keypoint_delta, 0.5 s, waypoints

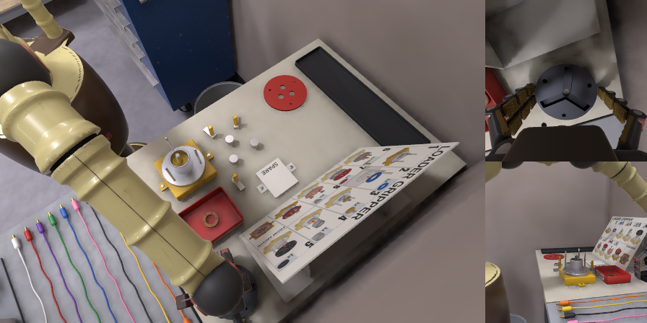R -65 775 15, 0 100 -1, 31 -1 -95, 127. Base. Camera 784, -5 91 41, 100 5 0

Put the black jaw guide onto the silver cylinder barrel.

R499500500507501482495501519 B500500500
